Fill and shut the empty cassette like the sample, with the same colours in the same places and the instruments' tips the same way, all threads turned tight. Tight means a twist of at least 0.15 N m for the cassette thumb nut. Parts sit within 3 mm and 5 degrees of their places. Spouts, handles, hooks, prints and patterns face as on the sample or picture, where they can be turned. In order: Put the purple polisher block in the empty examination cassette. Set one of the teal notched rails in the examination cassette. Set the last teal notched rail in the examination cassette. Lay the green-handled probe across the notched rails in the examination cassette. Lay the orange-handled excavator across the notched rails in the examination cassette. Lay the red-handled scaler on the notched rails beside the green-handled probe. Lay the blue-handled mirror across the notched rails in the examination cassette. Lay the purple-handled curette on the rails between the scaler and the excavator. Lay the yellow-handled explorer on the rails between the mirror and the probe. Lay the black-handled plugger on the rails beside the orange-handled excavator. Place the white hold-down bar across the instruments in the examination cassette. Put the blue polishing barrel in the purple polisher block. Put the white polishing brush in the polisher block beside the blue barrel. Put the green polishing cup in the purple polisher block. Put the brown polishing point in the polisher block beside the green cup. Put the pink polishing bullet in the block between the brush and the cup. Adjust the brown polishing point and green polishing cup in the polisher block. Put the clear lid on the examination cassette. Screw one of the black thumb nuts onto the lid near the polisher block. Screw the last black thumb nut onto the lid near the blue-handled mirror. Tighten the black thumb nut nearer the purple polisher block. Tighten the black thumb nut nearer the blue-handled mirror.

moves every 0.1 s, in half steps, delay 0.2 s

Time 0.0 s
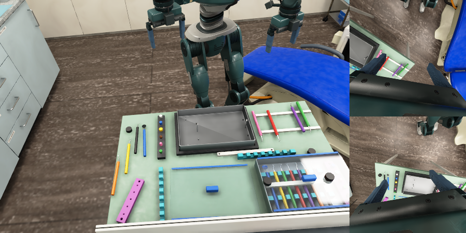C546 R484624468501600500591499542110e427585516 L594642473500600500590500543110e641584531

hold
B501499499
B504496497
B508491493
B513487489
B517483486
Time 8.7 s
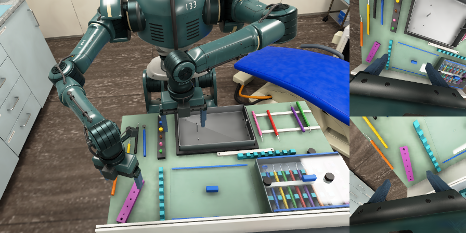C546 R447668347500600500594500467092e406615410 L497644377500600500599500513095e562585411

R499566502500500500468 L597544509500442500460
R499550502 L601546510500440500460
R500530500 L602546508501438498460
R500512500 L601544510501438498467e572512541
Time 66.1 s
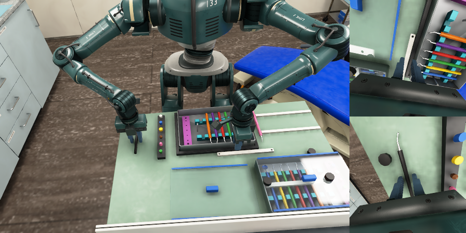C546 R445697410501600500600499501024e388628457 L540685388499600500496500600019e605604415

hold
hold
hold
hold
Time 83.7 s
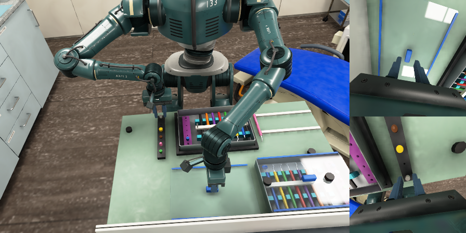C546 R469691436500600501400500498026e395623443 L516686352500600500499500600034e564612406

hold
hold
R500498500500500500474
hold
hold
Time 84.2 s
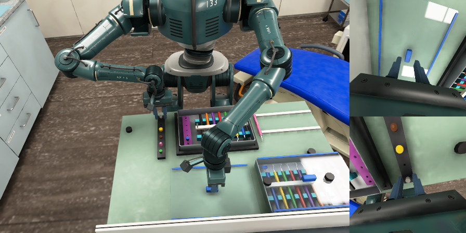C546 R469693436500600501400500498026e396624443 L516686352500600500499500600034e564612406

hold
hold
hold
R500494500
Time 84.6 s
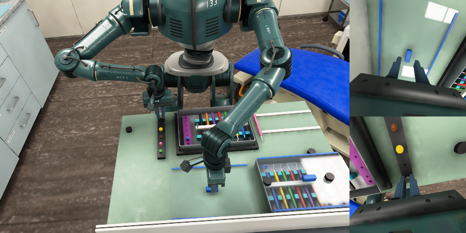C546 R469692436500600501400500498011e396624443 L516686352500600500499500600034e564612406

R500480500
R505460494
R519438482
R539440462
R562464439
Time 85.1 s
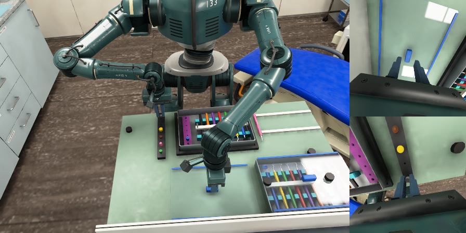C546 R470688435501600501400501498011e396622442 L516686352500600500499500600034e564612406

R577484423
R581492418
R575506426497500500500
R561530441
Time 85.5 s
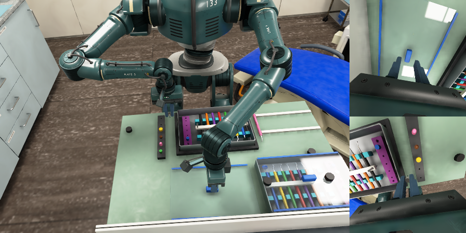C546 R482679423500600501400500498011e407619430 L516686352500600500499500600034e564612406

R539542462
R516540482
R501530496
hold
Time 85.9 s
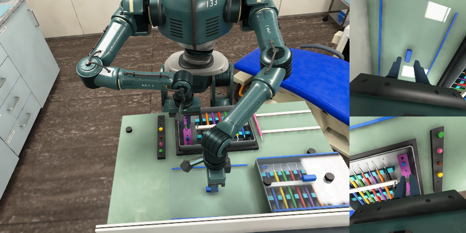C546 R496683411500600501400500498011e422621423 L516686352500600500499500600034e564612406

hold
hold
R500500500
hold
hold
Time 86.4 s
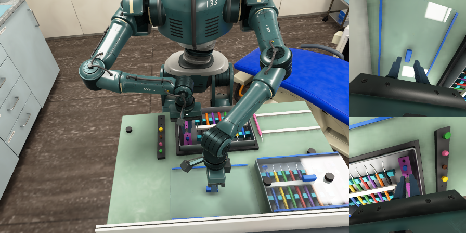C546 R496687410500600500400500498011e422623423 L516686352500600500499500600034e564612406

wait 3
R502506501
R502510501
R502510501
R500508500
R500508500
R500510500
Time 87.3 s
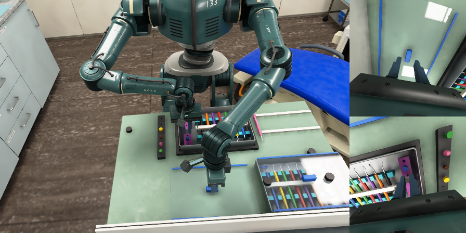C546 R496689410500600500400500498011e423624423 L516686352500600500499500600034e564612406

R500512500
R500512500
hold
R500502500
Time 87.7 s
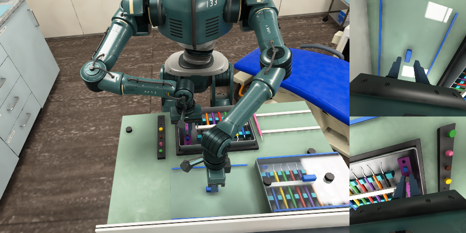C546 R496691410500600500400500498011e423625423 L516686352500600500499500600034e564612406

hold
hold
R500502500501500498510
hold
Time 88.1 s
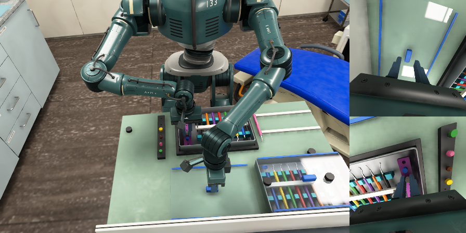C546 R496692410500600500400500498011e423626424 L516686352500600500499500600034e564612406

hold
hold
hold
R500500500500500500493
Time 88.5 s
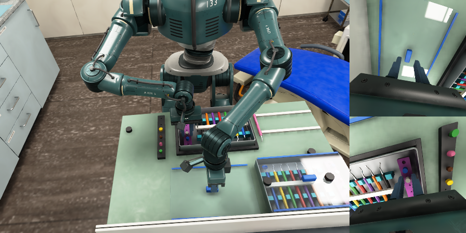C546 R496692410501600501400501498021e423626424 L516686352500600500499500600034e564612406

hold
hold
R500500500500500500505
hold
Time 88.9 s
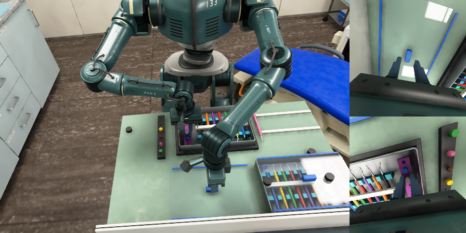C546 R496692410501600501400501498014e423626424 L516686352500600500499500600034e564612406

hold
hold
R500496500
R500484500
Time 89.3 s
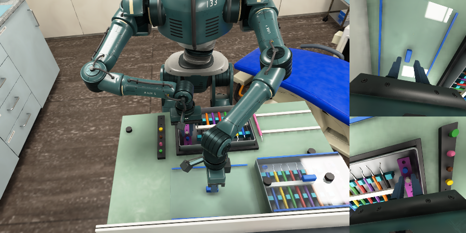C546 R496692410501600501400501498019e423626424 L516686352500600500499500600034e564612406

R498466499e496476495
R494440495
R483430487500500500507
R456446466
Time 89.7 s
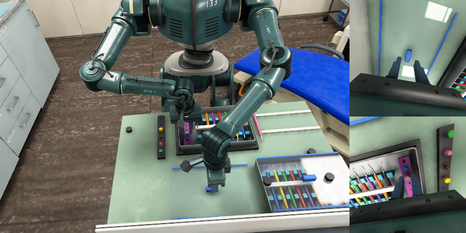C546 R496688410501600501400501498019e422623423 L516686352500600500499500600034e564612406

R429468448
R416490438
R416510438499500502500
R428528447
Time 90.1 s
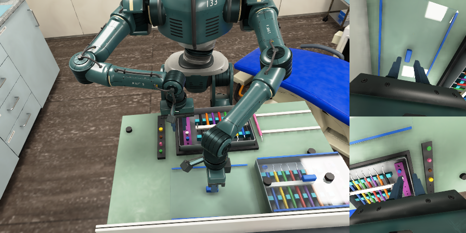C546 R487676403501600500400501498026e415616425 L516686352500600500499500600034e564612406

R447538461
R472536481
R492528494
R500516500
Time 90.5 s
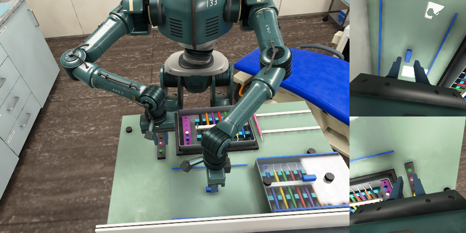C546 R472681392501600500400501498026e407617430 L516686352500600500499500600034e564612406

hold
hold
hold
hold
